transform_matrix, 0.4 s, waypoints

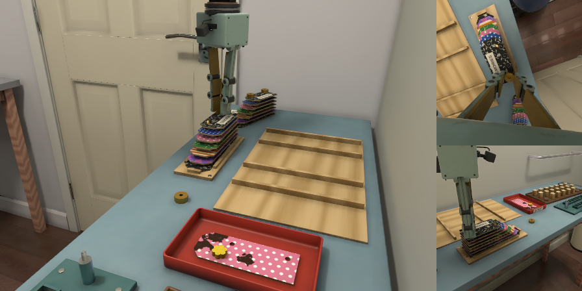R 499 633 1026, 0 0 -100, -88 48 0, 27. Camera 808 -215 1302, -32 86 -41, 94 35 1
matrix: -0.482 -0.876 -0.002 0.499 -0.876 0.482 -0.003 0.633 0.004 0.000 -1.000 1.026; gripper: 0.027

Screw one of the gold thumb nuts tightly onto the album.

matrix: -0.923 -0.385 -0.003 0.499 -0.385 0.923 -0.001 0.633 0.003 0.000 -1.000 1.026; gripper: 0.017
